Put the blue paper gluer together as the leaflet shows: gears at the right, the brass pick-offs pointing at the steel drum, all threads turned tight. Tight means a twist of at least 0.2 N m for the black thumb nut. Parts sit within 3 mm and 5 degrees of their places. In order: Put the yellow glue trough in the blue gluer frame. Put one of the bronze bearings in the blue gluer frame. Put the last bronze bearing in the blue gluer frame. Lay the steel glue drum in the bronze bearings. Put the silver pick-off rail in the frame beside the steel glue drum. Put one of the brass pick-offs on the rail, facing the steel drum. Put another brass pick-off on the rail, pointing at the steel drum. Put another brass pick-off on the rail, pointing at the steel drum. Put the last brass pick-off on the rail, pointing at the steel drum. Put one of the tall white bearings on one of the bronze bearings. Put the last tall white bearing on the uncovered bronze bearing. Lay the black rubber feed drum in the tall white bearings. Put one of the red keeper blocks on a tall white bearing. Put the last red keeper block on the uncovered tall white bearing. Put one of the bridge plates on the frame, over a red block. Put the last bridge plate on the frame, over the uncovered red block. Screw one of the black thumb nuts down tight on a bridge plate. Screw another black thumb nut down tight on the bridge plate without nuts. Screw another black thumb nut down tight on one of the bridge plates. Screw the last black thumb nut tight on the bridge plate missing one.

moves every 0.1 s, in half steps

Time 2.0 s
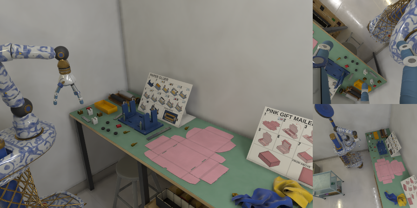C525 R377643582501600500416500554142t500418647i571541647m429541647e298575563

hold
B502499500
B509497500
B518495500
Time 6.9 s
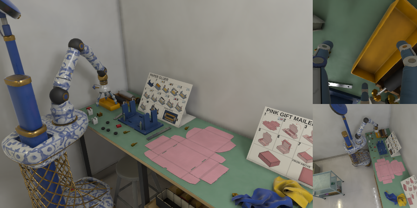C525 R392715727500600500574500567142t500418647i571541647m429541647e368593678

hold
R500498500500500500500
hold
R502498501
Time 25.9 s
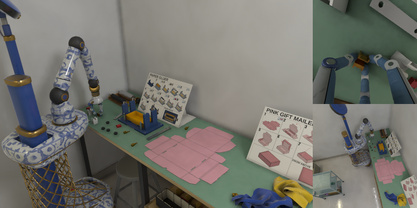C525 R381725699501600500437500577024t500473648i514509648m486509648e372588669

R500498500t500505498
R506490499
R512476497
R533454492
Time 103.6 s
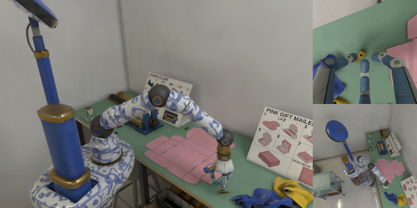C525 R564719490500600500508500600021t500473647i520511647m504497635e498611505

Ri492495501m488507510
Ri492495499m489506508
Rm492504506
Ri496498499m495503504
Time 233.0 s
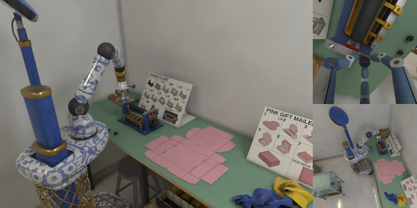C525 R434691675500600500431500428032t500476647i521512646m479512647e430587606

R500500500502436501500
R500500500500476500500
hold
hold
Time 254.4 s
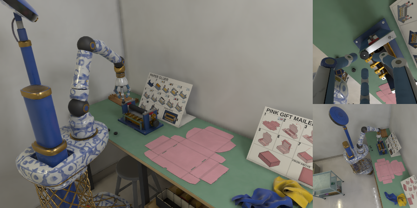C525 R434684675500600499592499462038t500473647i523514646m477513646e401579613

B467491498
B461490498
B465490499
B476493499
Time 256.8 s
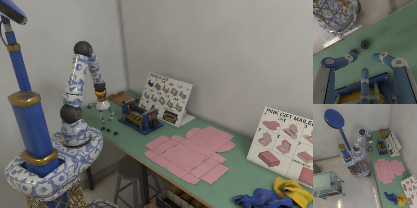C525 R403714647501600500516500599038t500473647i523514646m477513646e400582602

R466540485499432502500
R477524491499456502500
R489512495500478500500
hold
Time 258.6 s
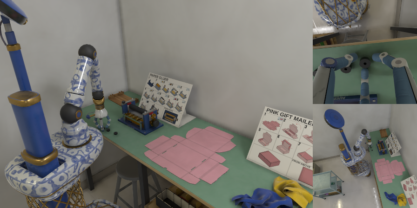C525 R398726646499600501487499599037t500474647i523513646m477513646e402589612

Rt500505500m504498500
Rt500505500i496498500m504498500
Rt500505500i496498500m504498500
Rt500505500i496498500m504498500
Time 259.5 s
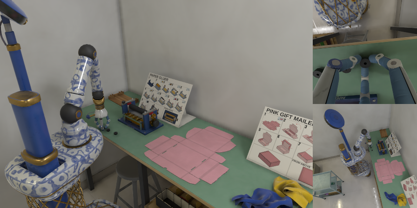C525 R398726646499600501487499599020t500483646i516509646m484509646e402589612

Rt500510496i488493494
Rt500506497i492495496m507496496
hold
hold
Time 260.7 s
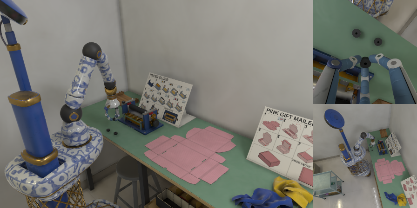C525 R424706642499600501426499567019t500483646i516509646m485509646e415582589

R622436481500402500500e550508430
R622436481500404500500
R622438481502402501500
R620444483503402500500
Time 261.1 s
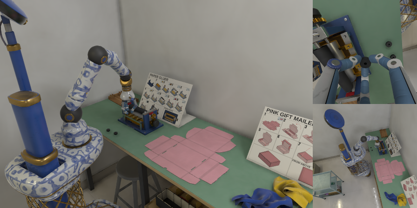C525 R450692638499600500400499501019t500483646i516509646m485509646e425585575

R615460484501408498500
R601478486501420498500
R571496490501444498500
R542506493501466498500
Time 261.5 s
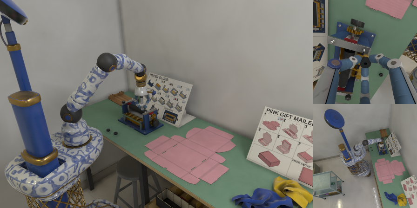C525 R471686634499600500416499446019t500483646i516509646m485509646e436592568

R518506498
R504504501498496499500t500507497i489494495m509495496
Rt500506498i491495496m507497497
hold
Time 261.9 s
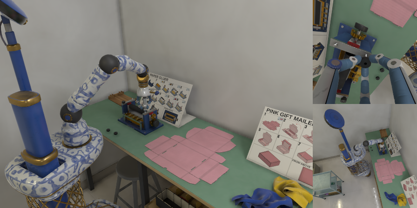C525 R473687634499600500420499441020t500483646i516509646m485509646e438594568

hold
R500500497500500497500
R501502496499500494500
R500506497
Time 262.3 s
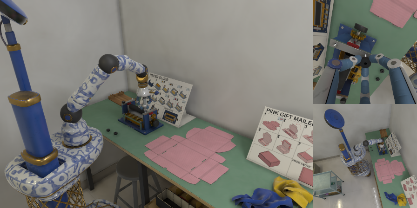C525 R473687634501600499420500441020t500483646i516509646m484509646e437593568

R500510500
R500510500
R500510500
R500510500
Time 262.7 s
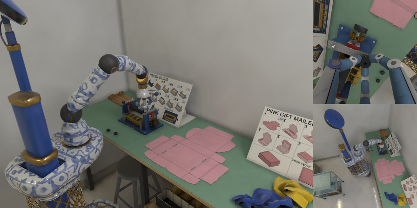C525 R473689633502600499420501441020t500483646i516509646m484509646e438593568

R500510500
R500508500
R500508500
hold
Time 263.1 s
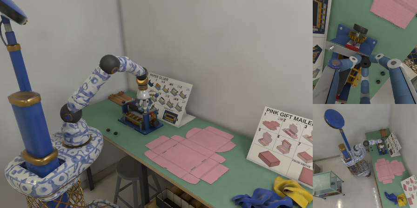C525 R473691633502600499420501441020t500483646i516509646m484510646e439594569

R500498500
Rt500507497i489495495m509495496
R500500500
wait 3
R500500500500528500500t500506497i490495495m508496497
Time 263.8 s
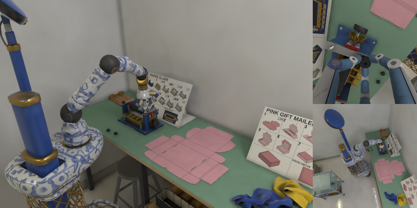C525 R473691633502600499418501443020t500483646i516509646m485509646e438594569

R500500500500558500500t500507497
R501500498500586500500i489494495m509495496
R501500498498604499500t500508496i488494494m510494495
R501500498498612499500t500510496i486493493m512493494
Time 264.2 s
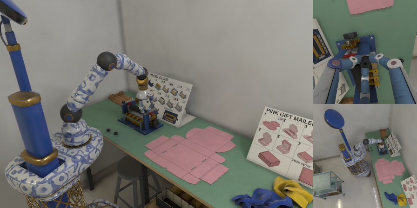C525 R473691633501600498400502506019t500483646i516509646m485510646e435591573

R500500500498614499500i486493492
R501500498500616500500
R501498498500616500500
R501498498498614499500
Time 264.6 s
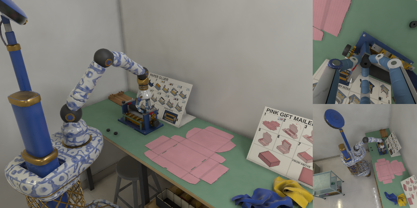C525 R473691633500600498440501580019t500484646i516509646m485510646e430588578

R500500500498612499500e486494517
R500500500500614500500
R501498498500614500500
R501498498498614499500
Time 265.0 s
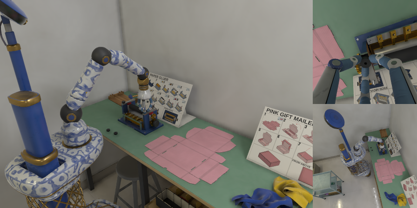C525 R473691633499600499520501598019t500484646i517509646m486510646e427587582

R500498500498614499500
R500498500500614500500
R500498500501614498500
R500498500500616497500
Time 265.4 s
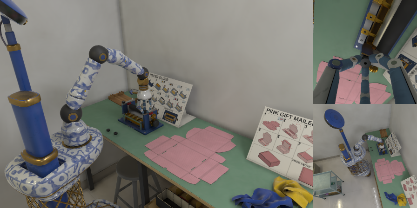C525 R473691633499600500587501549019t500483647i517509646m486509646e423586587

R500498500498616499500
R502498501500614500500
R502498501501614498500e487496511
R501498498500614497500
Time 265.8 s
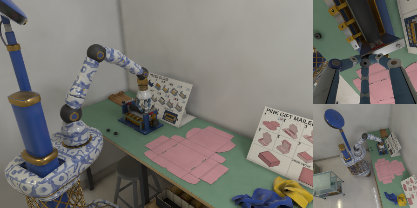C525 R473691633500600501594501466019t500483647i516508646m485509646e419585590

R503498500500614497500
R502498501500614497500
R502498501501616498500t501511494i485495493m511494494
R503498500500616500500
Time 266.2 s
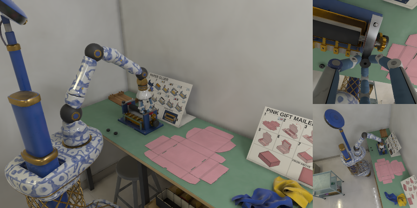C525 R473691633501600501536501407019t500483646i515509646m484509646e416585594

R503496500498614499500
R501496498498614499500t501511495i487493494m513494494
R501496498500614497500
R501496498500614497500e486502517
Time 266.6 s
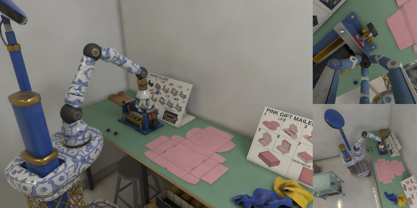C525 R473691633502600500453501412019t500483646i515510646m484509646e412585599

R503496500500606497500
R503496500500568500500
hold
R501496498500504500500
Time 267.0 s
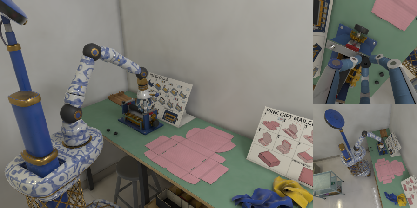C525 R473691633502600499422501438019t500484646i515510646m484510647e411586602

hold
hold
R500500500500500500500
hold
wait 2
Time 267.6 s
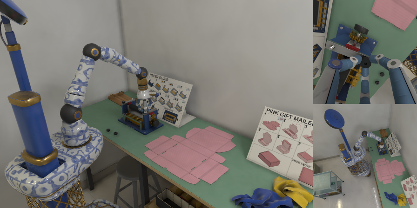C525 R473691633502600499421501438019t500484646i515510646m484510647e411586602

R501496498500486500500t501508496i488493493m512494494
R501496498500474500500t500503499i495497498m505498498
R501498498500456500500t500499500i501500500m500501500
R500498497500438500500t500499500m500501500
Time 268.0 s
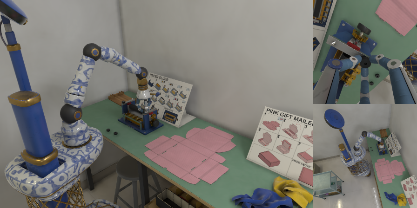C525 R473691633501600499430501428020t500483646i515511646m483509647e411586601

R500498497500416500500t500499500i502500500m500501500
R501500498500398503500t500498500i502501500m499502500
R500500500500390503500t500495500i504502500m497502500
R500500500499388502500t500495499i503501500m497502499
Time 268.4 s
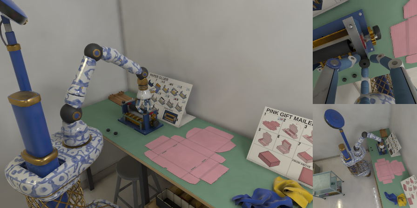C525 R473691633501600500489500401025t500480647i517511647m482511647e414585597

R498500499500386500500
R500500500502386501500t500498500i501500500m499500500
R500500500500388503500i501500500
R500500500499388502500
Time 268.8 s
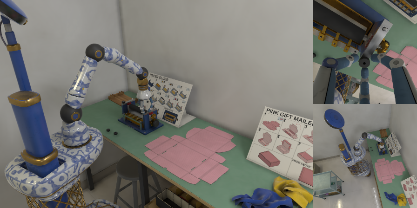C525 R473691633500600500575500433032t500476646i520512647m479512647e417585593

R500500500500388500500
R500500500500388500500e519502477
R500498500499388502500
R500498500500388503500
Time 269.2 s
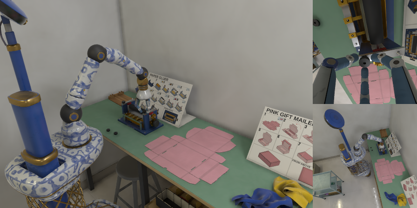C525 R473691633501600499599499511032t500476646i521512647m479512647e421585589

R500500500502386501500
R500502500502388501500
R500500500500388500500
R500500500500388500500
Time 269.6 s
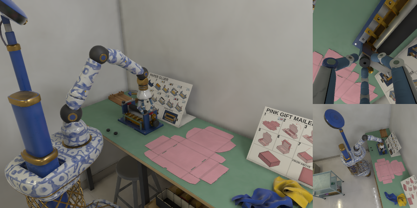C525 R473691633501600500558500582032t500476646i521512647m479512647e424586585

R498500499499388502500
R501500498499388502500
R500498500500388500500
R500500500502388501500e521508474
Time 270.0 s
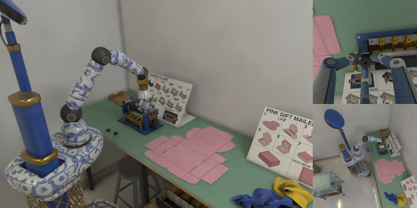C525 R473691633501600499477501597032t500476646i521512647m479512647e427587581

R500500500502388501500
R500500500500388500500
R498500499500388500500
R500500500500386500500
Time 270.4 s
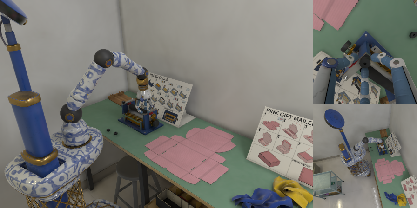C525 R473691633501600499418501557032t500476646i521512647m479512647e431589576

R500500500500386500500
R500500500500388500500
R500500500502388501500e529520469
R501500498502396501500
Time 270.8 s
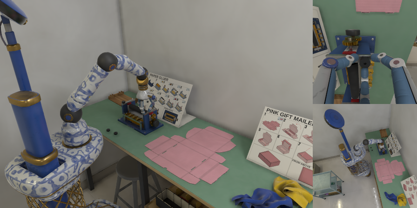C525 R473691633501600500403501476032t500476646i521512647m479512647e437592571

R501500498500434500500
hold
hold
hold
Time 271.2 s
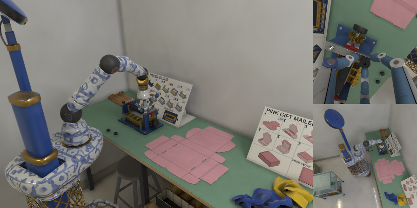C525 R473691633501600500420501440032t500476646i521512647m479512647e439594568

R500498500500510500500t500502500i498498500m503499500
R499498502500520500500t500505500i496497500m505497500
R499498502502530501500i496497500m505497500
R500498500502542501500t500505500i495498500m505497500
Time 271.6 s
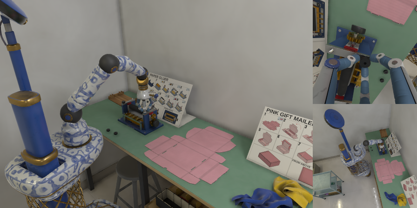C525 R473691633501600500414501449026t500479646i518510647m482510647e438593569

R500498500500572500500t500505500i495498500m505497500
R500500500500600500500t500505500i499500499m501499499
R500500500500612500500t500501499i496499498m504497498
R500500500500614500500t500505497i490496495m509493495
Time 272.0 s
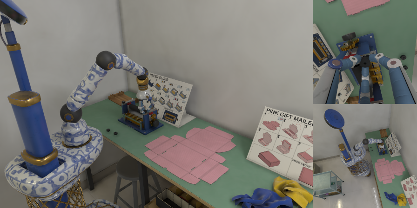C525 R473691633501600501400501505022t500482647i518509647m484511648e433590573

R500500500499614502500t500509495i485493492m514490492
R500500500499616502500t500511495i484492492m515489492
R502498501498616499500m514490492e482492522
R502498501498614499500
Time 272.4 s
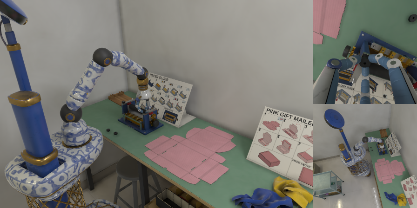C525 R473691633501600500448500585019t500483646i516508646m486510647e429587579

R501498498500614500500
R501498498500616500500m512489492
R500498500498614499500
R500498500498614499500
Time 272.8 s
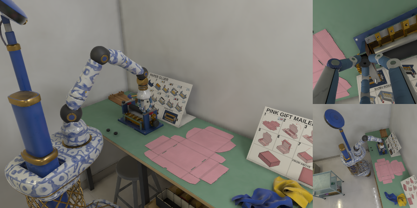C525 R473691633501600500530500595019t500483646i516508646m486510647e425586584

R501498498500614500500
R501498498500616500500
R501498498500616500500
R500498500500614497500e488498513
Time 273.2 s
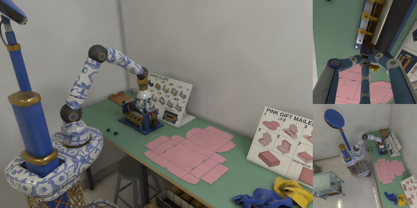C525 R473691633500600500592500539019t500482646i516508646m486509647e421585588

R500498500500614497500
R501498498500614500500
R500498500500614500500
R500498500500616500500
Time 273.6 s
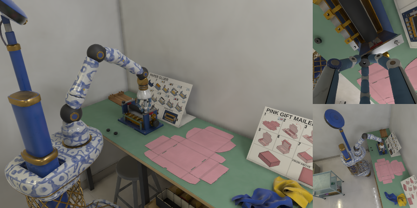C525 R473691633500600499590499457019t500482646i516508646m485509647e419585592

R500498500501616498500i485494493m512490493
R500498500500614497500
R500496500498614499500
R502498501500614500500
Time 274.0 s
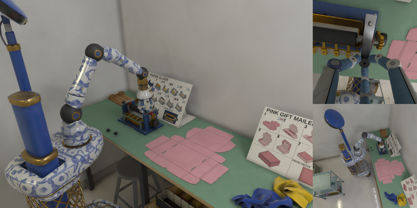C525 R473691633500600499526499403019t500482646i515508646m485509647e415585596

R500498500500614500500
R500496500498614499500
R500498500498614499500i487492493m515490492e487502515
R502498501501606498500
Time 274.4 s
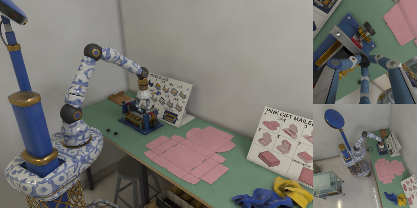C525 R473691633500600500444499417019t500483646i515509647m484509647e412586600

R502496501501568498500
hold
hold
hold
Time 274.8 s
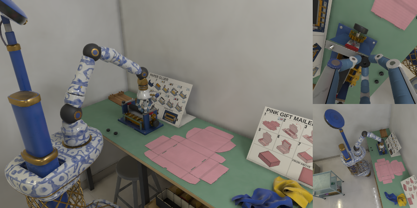C525 R473691633500600500422500438019t500483646i515509647m484510647e411586602

R502498501500488500500t500505498i493496497m507494497
R502498501500474500500t500501500i499500500m501500500
R502498501500456500500t500499500i501500500m499501500
R500498500500436500500t500498500i502500500
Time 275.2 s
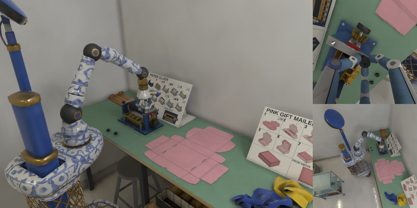C525 R473691633500600500434500425022t500482647i516510647m483510648e412586601

R500500500500414500500t500497499i502500499m499501499
R498500499500396500500t500497499i502501499m499501499
R500500500500388500500t500495500i504502500m496503499
R500500500499388502500t500497501m497502499
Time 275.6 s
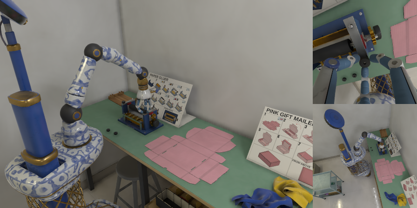C525 R473691633501600500500500400028t500478646i518511647m481511647e414585597

R500500500499388502500t500498501m498501500
R501500498500388500500i501501500
R500500497502388501500
R500500500500388503500
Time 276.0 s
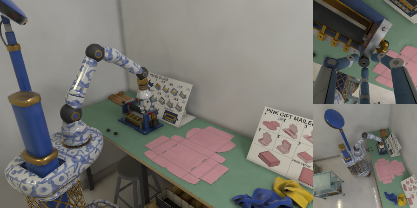C525 R473691633501600499575499434032t500476647i521512647m479513647e417585594

R500500500500388500500e519500477
R500500500500388500500
R500500500500388500500
R499500502500388503500
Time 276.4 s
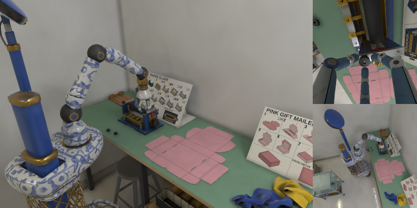C525 R473691633501600499600499501032t500476647i521512647m479512647e420585589

R500500500500388503500
R500500500500388500500
R500500500500386500500
R500500500500386500500
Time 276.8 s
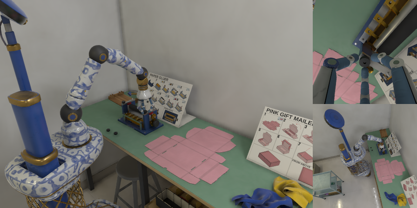C525 R473691633501600500557500582032t500476647i521512647m479512647e423586585

R500500500500388500500
R498498499499388502500
R498498499499388502500e521508474
R500500500502388501500
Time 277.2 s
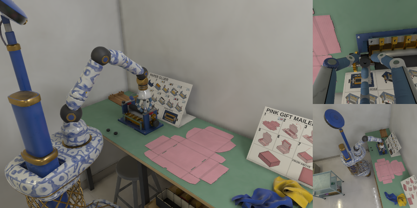C525 R473691633501600500477501597032t500476647i521512647m479512647e427587581

R500500500502388501500
R500500500500388500500
R500500500500388500500
R500500500500388500500
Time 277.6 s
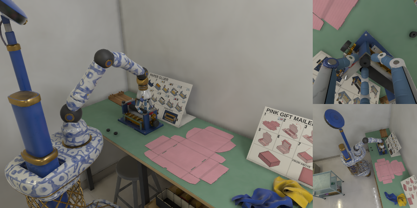C525 R473691633501600500412501548032t500476647i521512647m479512647e431589576

R500500500500388500500
R500500500500388500500
R500500500502388501500e528522471
R501500498502394501500
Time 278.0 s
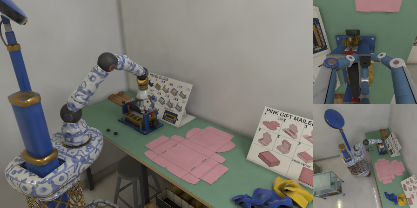C525 R473691633501600500403501477032t500476647i521512647m479512647e437593570

R501500498500434500500
R500500500500476500500
hold
hold
